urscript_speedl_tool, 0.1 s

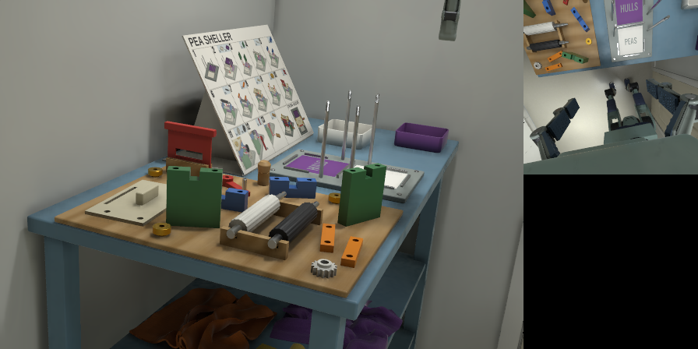R 319 90 1095, 0 100 0, 28 0 96, 138. Base. Camera 1262, 2 31 95, 100 -6 0

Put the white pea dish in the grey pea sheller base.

speedl(in_tool([0.053, 0.102, 0.025, -0.04, 0.08, 0.08]), a=5)
rq_move(0)
set_base([0.000, 0.000, 0.00])
